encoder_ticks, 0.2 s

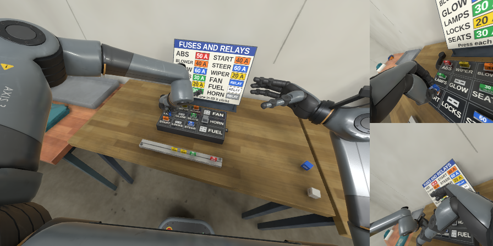R joints -6 40 19 120 -77 55 -139, 470 -195 339, 8 99 -10, 100 -8 -5, 96, tips 17 -13 122, 29 106 123, 6 107 125, -18 107 121. L joints 102 45 -106 92 -111 78 -64, 590 110 118, 5 3 -100, -72 -69 -6, 2, tips 17 -36 122, 24 -55 124, 6 -54 124, -13 -42 57. Torso joints 691. Base. Camera 127 6 582, 65 5 -76, 8 -100 0
1981,2499,2267,3413,1175,2672,470,96,17,-13,122,29,106,123,6,107,125,-18,107,121,3212,2560,842,3090,791,2936,1321,2,17,-36,122,24,-55,124,6,-54,124,-13,-42,57,691,0,0,2048

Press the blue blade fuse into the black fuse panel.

1981,2499,2267,3413,1175,2672,470,96,17,-13,122,29,106,124,6,107,125,-18,107,121,3212,2593,843,3112,740,2817,1190,0,23,-72,102,22,-35,114,6,-35,113,-13,-41,58,691,0,0,2048
